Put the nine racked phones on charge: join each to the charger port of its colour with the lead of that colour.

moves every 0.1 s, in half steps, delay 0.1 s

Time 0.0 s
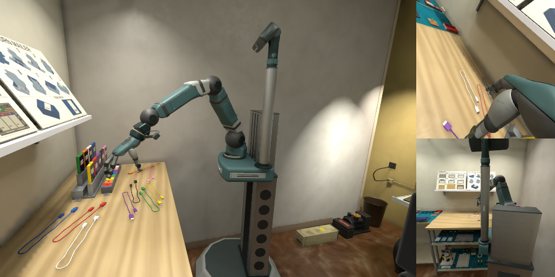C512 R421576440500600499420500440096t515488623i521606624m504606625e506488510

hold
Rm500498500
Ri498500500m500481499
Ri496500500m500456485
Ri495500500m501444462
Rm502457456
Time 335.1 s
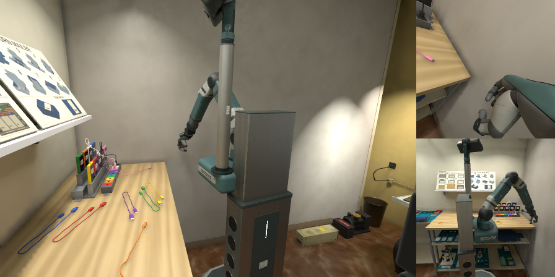C512 R455599600501600501438500579012t517528606i517566608m506543574e511481532

B500500575
B500500573
B500500568
B500500561
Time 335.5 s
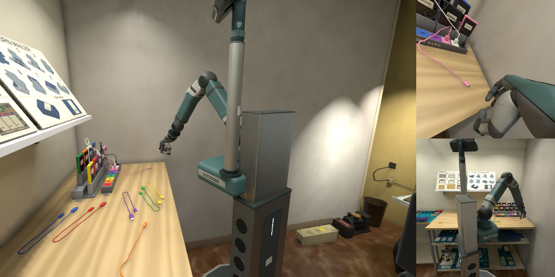C512 R427599573501600501421500561012t517528606i517566608m506543574e497481520

B500500552
B500500540
B500500528
R501500502 B500500514
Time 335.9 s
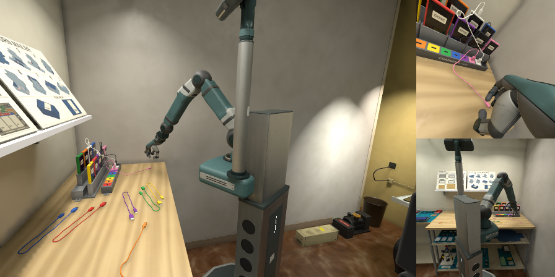C512 R416599556501600501413500550012t517528606i517566608m506543574e493481514

hold
hold
hold
R500498500
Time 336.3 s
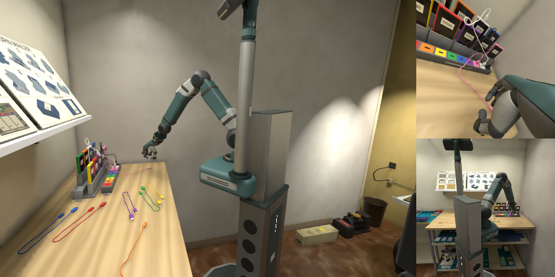C512 R414600553501600501412500548012t517528606i517566608m506543574e492481513

hold
hold
hold
R493510521500502500500
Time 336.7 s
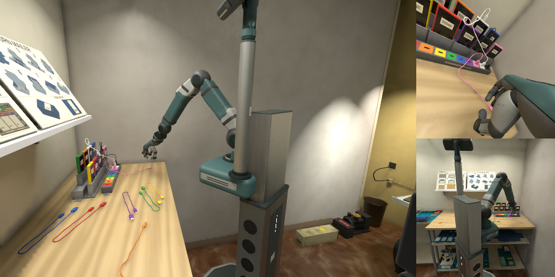C512 R414599553501600501412500548012t517528606i517566608m506543574e492481513

R486520546499506498500
R482530570497510497500
R481534582499512498500
R482536586499510498500
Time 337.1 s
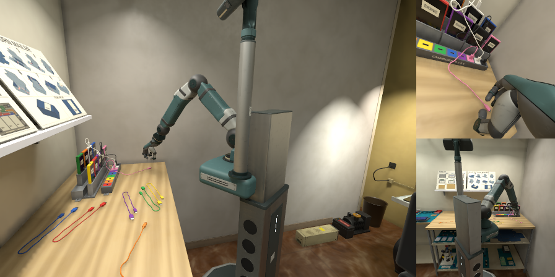C512 R410605566503600500415503553012t517528606i517566608m506543574e487489520

R484538587499510498500
R490544572499508498500
R495548550501506498500
R499548527500504500500
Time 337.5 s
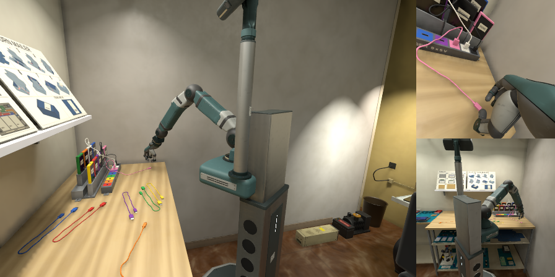C512 R408613580506600498419506558012t517528606i517566608m506543574e483498527

R500544508
R501528502
hold
hold
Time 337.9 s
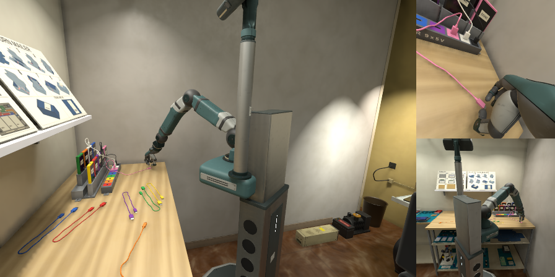C512 R407621582505600498419506559012t517528606i517566608m506543574e480505531

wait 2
E492500
E469500
E442500
E425500
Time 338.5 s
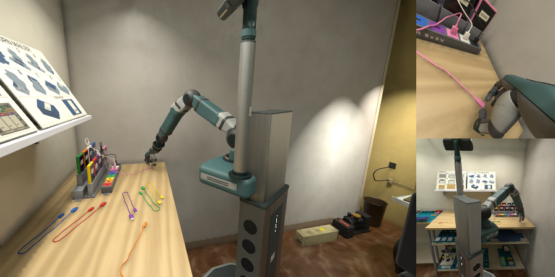C512 R408621582505600498419505559012t517528606i517566608m506543574e480504531

E430500
hold
hold
hold
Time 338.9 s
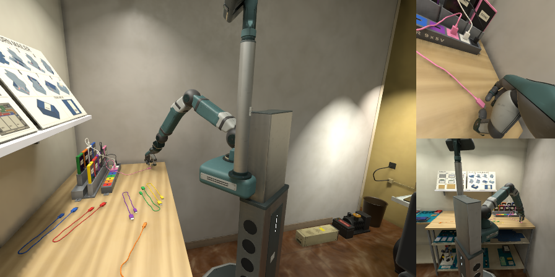C512 R408621582505600498419505559012t517528606i517566608m506543574e480504531

hold
hold
hold
hold
R490508503t500502500
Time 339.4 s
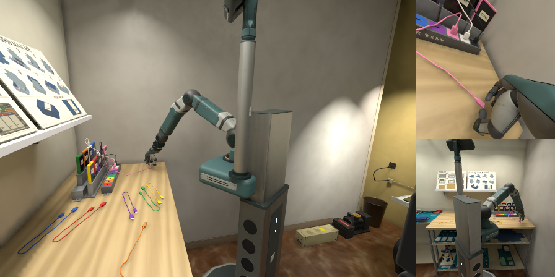C512 R408621582505600498419505559012t517528606i517566608m506543574e480504531

R481518508498502502500t500503499i500497499m500500499
R481524508498504502500t500504500i500496500m500500501
R486524505t500501499i500498499m500501500
R494524501t500501500i500498500m500500501
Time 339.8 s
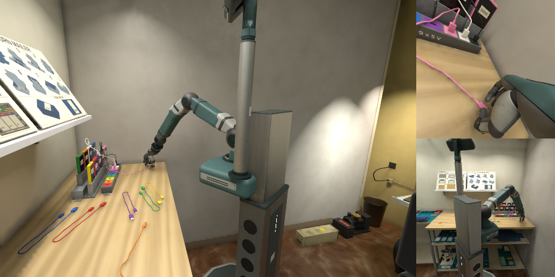C512 R404625583505600497420506560008t518531606i518563608m506543574e478508532

R498522500m500500499
R500512500t500501501m500500501
Rt500501500i500499500m500500499
Rt500502499i500498500m500500497
Rt500503498i500497499
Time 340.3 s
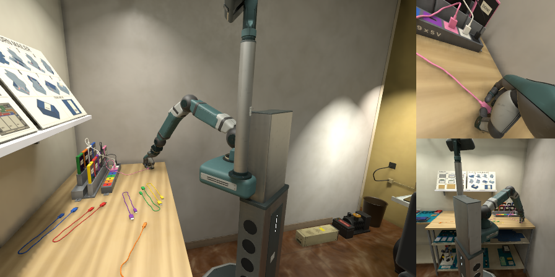C512 R404627584504600497420505560006t517531606i518562607m506543574e477511533

Ri500496500m500500497
Rt500502500i500497500m500500497
Rt500502500m500500497
Rt500503500i500498500m500500497
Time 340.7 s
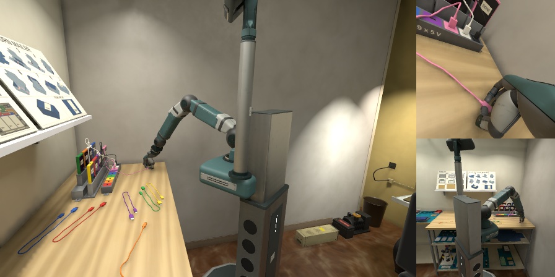C512 R404628584504600497420505560002t518534605i518559606m506543570e477512533

Rm500500497
Ri500497499m500500497
Rm500500497
hold
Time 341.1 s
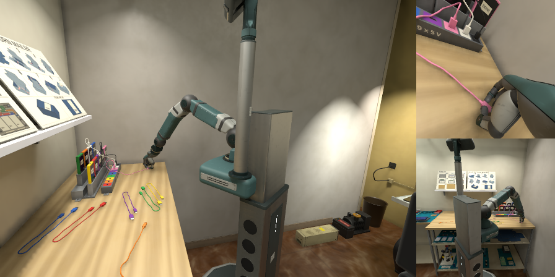C512 R404627584504600497420505560001t517535605i518559606m506543565e477511533

Rt501503499m500501498
hold
R502502500
R502500500
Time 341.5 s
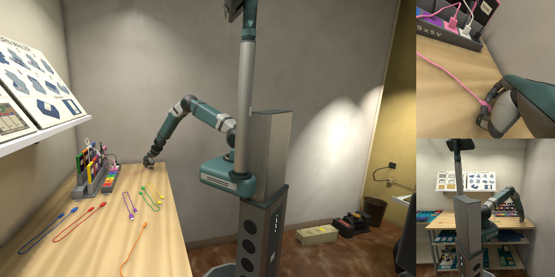C512 R404627584504600497420505560001t518535605i518559606m506544563e477511533

hold
hold
hold
hold
hold
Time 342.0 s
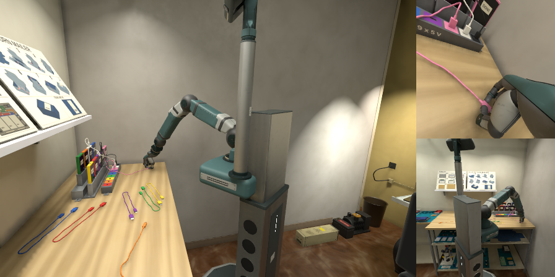C512 R404627584504600497420505560001t518535605i518559607m506544563e477511533

R500504500505500508500t499502499i500497499
R500506500509500513500t499501500i500498500m500500501
R500506498507500509500m500500502
Rm500500503
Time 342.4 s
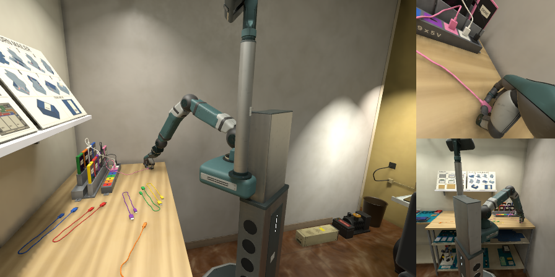C512 R403628584498600502420497560001t517535605i518559607m506544564e477511533

R500506500t500501500i500499500m500500503
Rt501500500m500500503
hold
Rm500500502
hold
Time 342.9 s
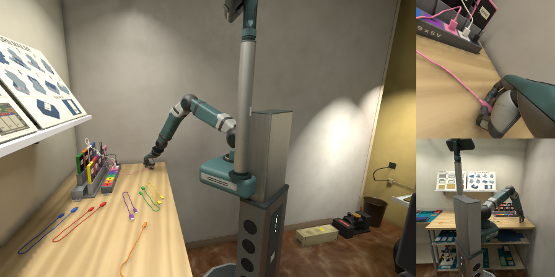C512 R403628584498600502420497560002t518535605i518559607m506544568e477511533

Rt500500501m500500502
Rt500501500i500498500
Rt500506498i501494498
Rt501511495i502490495m500500498
Rt501513494i502488494m500500497
hold
Rm500500497
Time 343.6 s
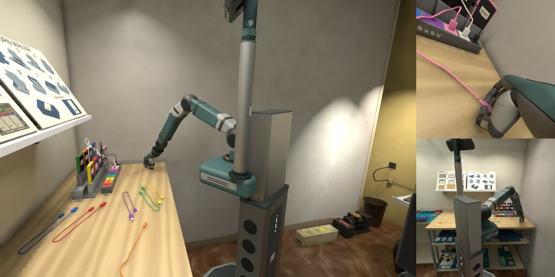C512 R403628584498600502420497560001t518535605i518558607m506544567e477511533

Ri503487493m500500497
hold
hold
R500482500m500501498
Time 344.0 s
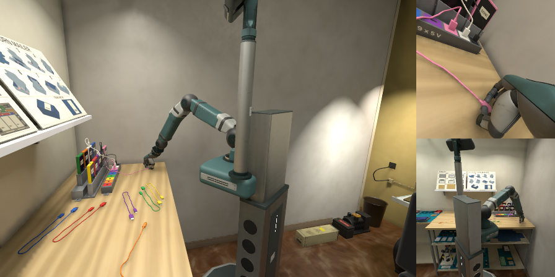C512 R403628584498600502420497560001t518535605i518558607m506544564e477511533

R498456500500500500500
R492434499499504506500
R482426498497510514500
R462432498494520527500
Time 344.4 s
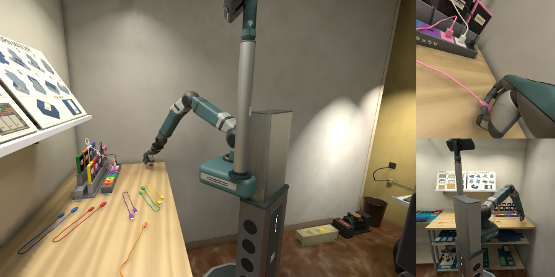C512 R402618583495600501422495562001t517535606i519558607m506545562e480503530

R445440497491526537500
R439448494488528543500
R439450492486526545500
R439452490484524548500
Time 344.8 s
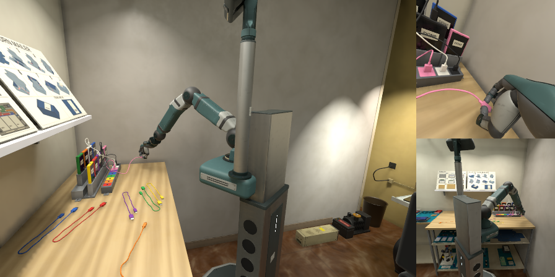C512 R391606583472596498436483575001t517535606i519558607m506545562e480501527

R437452488482522550500
R437454488480520548500
R436454486480516548500
R438456484478514548500
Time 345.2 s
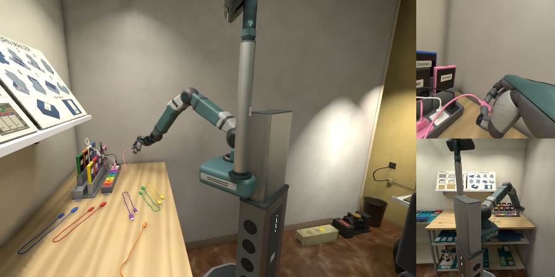C512 R377595580440580494458474587001t517535606i519558607m506545562e477502525

R438458482477512550500
R436458482474508549500
R436458482474506549500
R436458478472504549500
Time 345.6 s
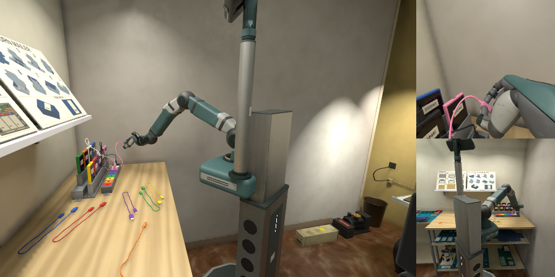C512 R360583576413547488476479595001t517535606i519558607m506545562e471510523

R438460478472500547500
R440464477472498545500
R444472479474496541500
R456494484481496530500
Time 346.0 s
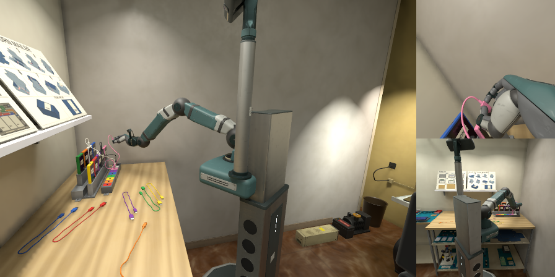C512 R348574571403516482480491598001t517535606i519558607m506545562e467517522

R469518489488496519500
R482536496495498511500
R490540499
R496526500
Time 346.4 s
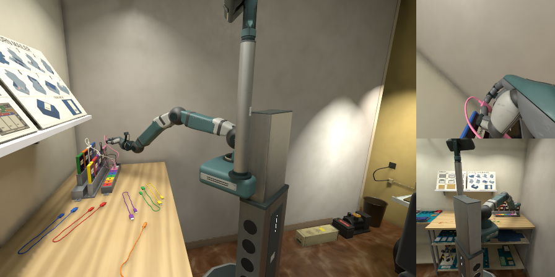C512 R340576568402499479479498598001t517535606i519558607m506545562e462529521

hold
hold
R500500500
hold
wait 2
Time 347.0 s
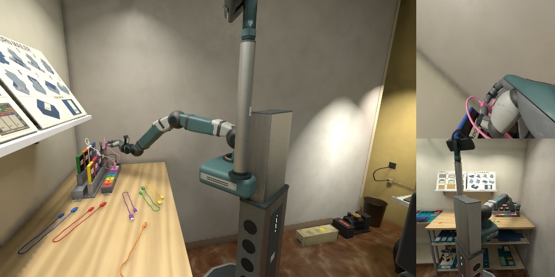C512 R339579568402498479479497598001t517535606i519558607m506545562e462533521

R489502511498500500500
R478504522496502502500
R472504527494502503500
R474504524494502503500
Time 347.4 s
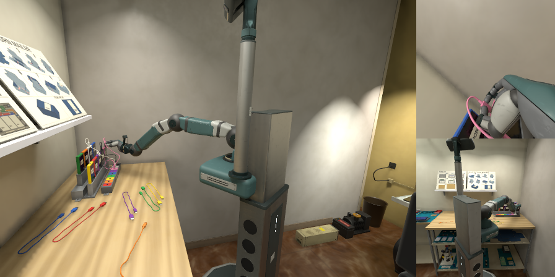C512 R335580572402497479479500598001t517535606i519558607m506545562e461540522

R484502520t502514493
R491502513
R499498506498500500500
R500500502
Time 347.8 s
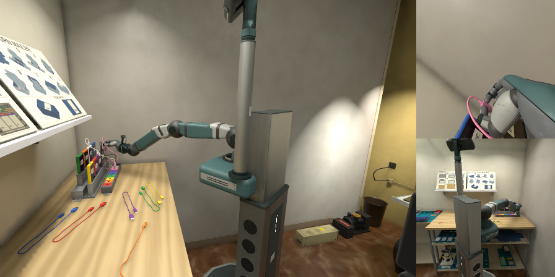C512 R333580574402496480480502598001t517535606i519558608m506545562e461546523

R500502502500500500500
R500508502
R500508502
R500508500
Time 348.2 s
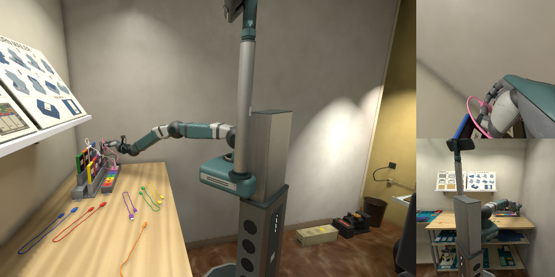C512 R332581574402496480480502598001t517535606i519558608m506545562e461547523

R500510500
R500510500
hold
hold
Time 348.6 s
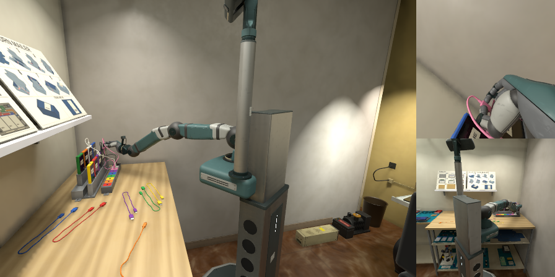C512 R333582574402495480480501598001t518535606i519558608m506545562e461548523

hold
R500510500t501518490i503483490
R500512498t502518489i504483489
R500514498t501519489
R500516498i503482488
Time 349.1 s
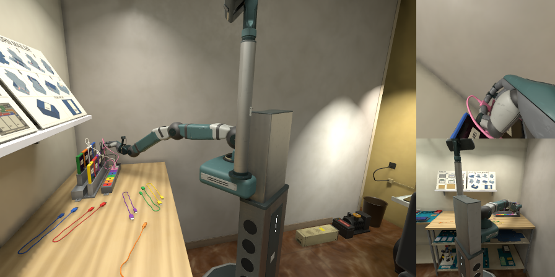C512 R333582574402495480480501598001t519536606i519558608m506545562e461548523

R500516498
hold
hold
R500518500t501520487i503480487
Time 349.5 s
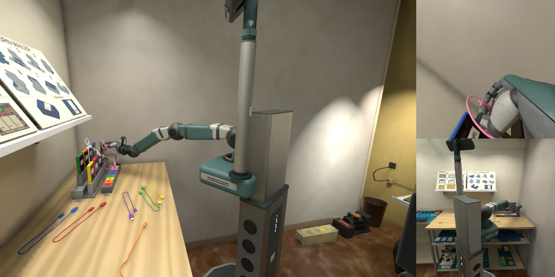C512 R333582574402495480480501598001t519536607i519558608m506545562e461549523

R502522498t502521486i504479486
R502522498t502522485i504479485
R500516498
R500516498
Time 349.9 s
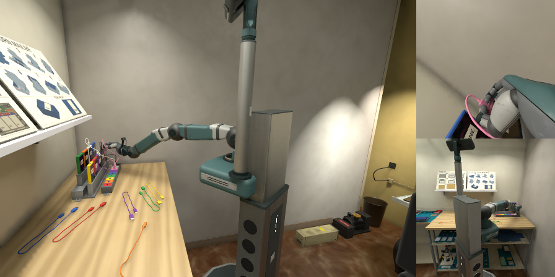C512 R333584574402495480480501598001t519536607i518558609m506545562e461550523

hold
hold
R500508500
R500502500
R500496500
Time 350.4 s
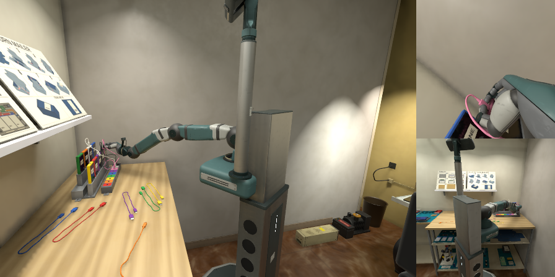C512 R333584574402495480480501598001t520536607i518558609m506545562e461550523

R500494502
R500492502t500516490i503484489m500499503
Rt499505496i501495495m500498507
Rt498497500i499503499m500500508
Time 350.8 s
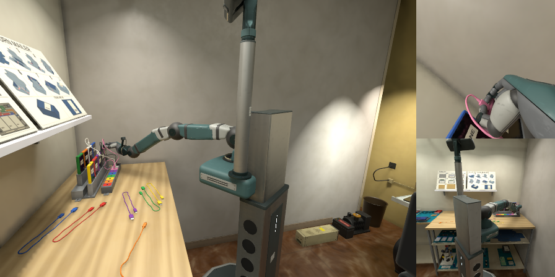C512 R333583574402496480480502598001t519536607i518558609m506545563e461548523

Rt499495500i499504499m500501507
Rt499495501i499504500m500500503
R504500500t499493500i499506500m500500502
R525496506500502500500m500500502
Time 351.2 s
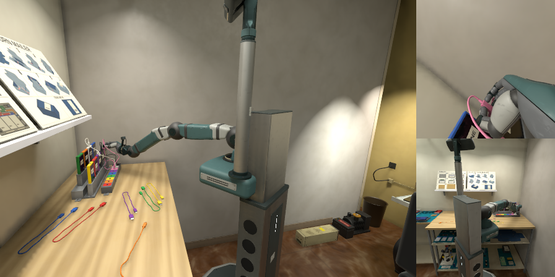C512 R333583574402496480480502598006t518532606i518562608m506544571e461548523

R545490514500504500500t500497500i500503500
R562484518500506500500m500500502
R574484515500506500500
R586484516500508500500
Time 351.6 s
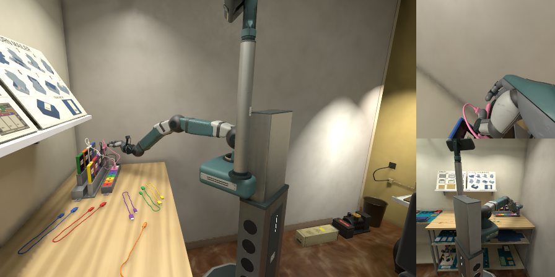C512 R343581577402496483483502599012t517528606i518566608m506544574e464532525

R598486515500508500500
R603488505496508496500
R597490487491506491500t500497500i500502500
R583494458480502482500
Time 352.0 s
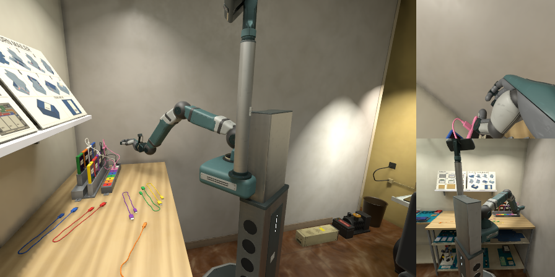C512 R362578580401497488488503599012t517528606i518566608m506544574e469518527

R564502432469496473500t500498500
R542506414465494465500
R525510405462492459500
R519512404460492457500
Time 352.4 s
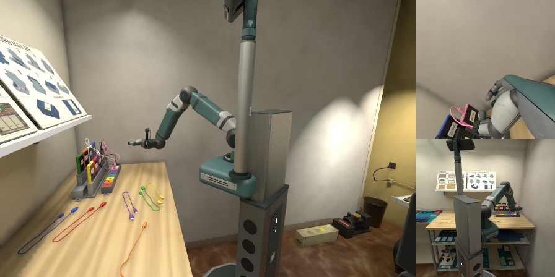C512 R377579565402515485490528596016t517525606i518568608m506544574e480494517

R519514404462494455500
R521514406464496453500
R524512407466496453500
R526512409467498451500
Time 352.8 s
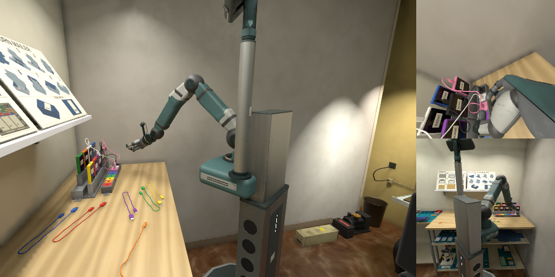C512 R383583545412540475501555584016t517525606i518568608m506544574e486484508

R528512411469498451500
R530512413473500448500
R532514415475500446500
R534514416477502446500
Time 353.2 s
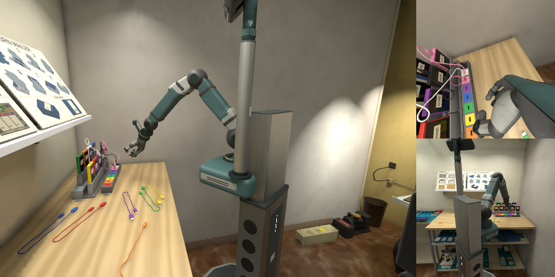C512 R389586529428559465520567572016t517525606i518568608m506544574e488481503

R537514418481502446500
R539514422483502443500
R541516424487502443500
R544516428491502443500
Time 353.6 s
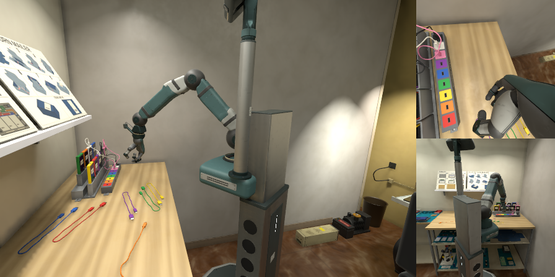C512 R400591510458579455551561560016t517525606i518568608m506544574e482485497

R546516432493502442500
R546518433497502442500
R548520437499502442500
R549518441503502442500
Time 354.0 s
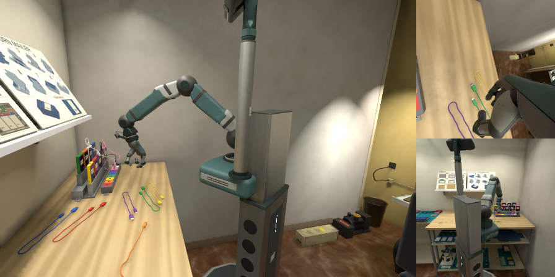C512 R411594495492588452573538557016t517525606i518568608m506544574e472494492

R549518447505500443500
R542516456506498451500
R533512469504498461500
R521508484504500478500
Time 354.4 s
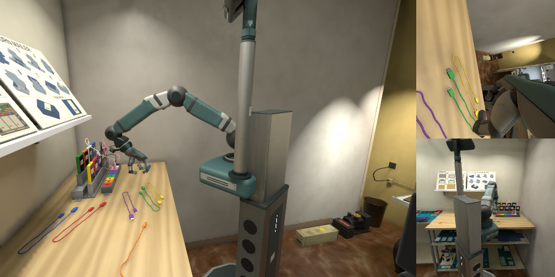C512 R422598484525586456582505557016t517525606i518568608m506544574e464506487

hold
hold
hold
hold
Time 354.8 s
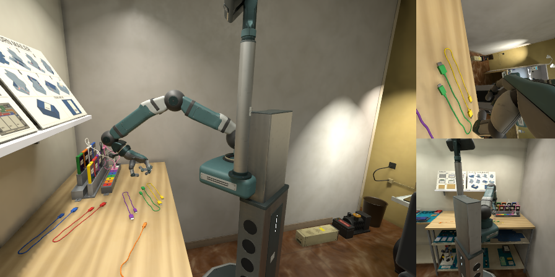C512 R424598483531585457582499557016t517525606i518568608m506544574e463507486

hold
B500500497
B500500488
B500500474
B500500460
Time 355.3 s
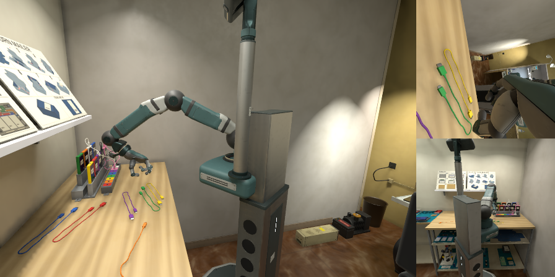C512 R424599486530585456583499555016t517525606i518568608m506544574e464507489

R501498504 B500500448
B500500438
B500500431
B500500427
